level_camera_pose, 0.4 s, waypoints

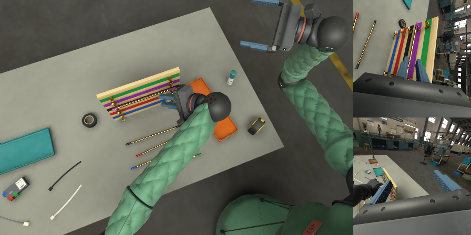R 197 573 477, -95 12 29, 23 -38 90, 110. L -51 810 346, -79 52 33, -24 -75 62, 20. Camera 1063, -1 94 33, 100 1 0
R549643369405512529523462590110 L487703336421552533476425562020

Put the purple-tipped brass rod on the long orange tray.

L468714342422553533476425562020
